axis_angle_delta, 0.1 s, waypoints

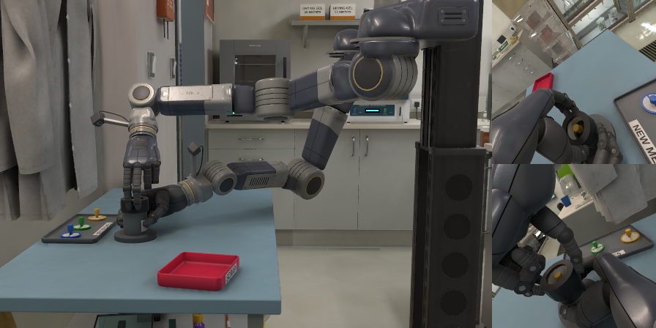R 585 123 36, 30 86 -42, 95 -32 0, 42, tips 16 19 124, 25 74 125, 8 76 125, -10 43 56, -22 42 51. L 585 124 83, 0 0 -100, 12 -99 0, 52, tips 14 -13 124, 24 -80 125, 6 -80 125, -10 -43 56, -22 -42 50. Base. Camera 321 1344 331, 2 -99 -14, -100 -2 0

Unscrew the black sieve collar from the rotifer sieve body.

right position: 0.0 0.0 -0.2; rotation: -0.73 0.63 -0.27 0.3; gripper: 2.7; thumb: 0.4 4.4 -1.7; index: -0.3 -2.5 -0.7; middle: -0.2 -2.4 -0.8; ring: 0.0 0.0 0.0; little: 0.0 0.0 0.0
left position: 0.1 0.1 0.0; rotation: -0.03 0.00 1.00 14.0; gripper: 3.7; thumb: 0.1 -0.5 0.0; index: -0.1 0.2 0.0; middle: 0.0 0.2 0.0; ring: 0.0 0.1 0.1; little: 0.1 0.0 0.0
base: 0.0 0.0 0.0
